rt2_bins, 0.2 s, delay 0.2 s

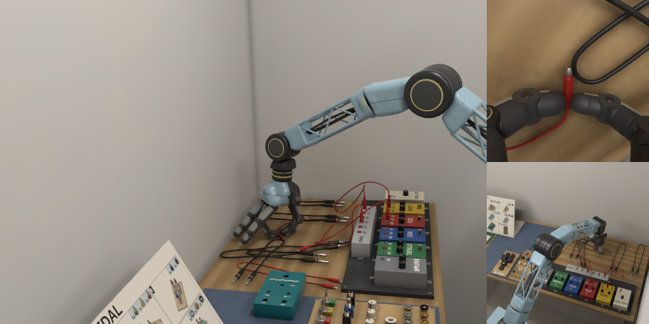R 884 -101 5, 7 5 -100, 67 73 9, 4, tips 0 -15 158, 30 124 157, 0 13 160, -30 123 159. Base. Camera 241 1500 722, 41 -87 -27, -91 -41 -5

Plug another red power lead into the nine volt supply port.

0 128 128 129 128 128 128 255 128 130 127 128 125 131 128 125 126 128 126 130 128 128 128
